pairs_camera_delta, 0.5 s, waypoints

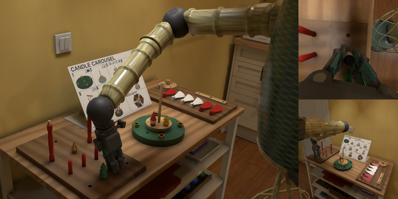R -119 225 1180, 15 83 54, 59 36 -72, 26. Base. Camera 752, 6 -91 -41

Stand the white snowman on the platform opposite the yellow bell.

position x=+8 y=-45 z=+8 rotation rx=-0.3 ry=+4.9 rz=+2.4 grip=-26 | base forward=+0 left=+0 turn_left=+0.0
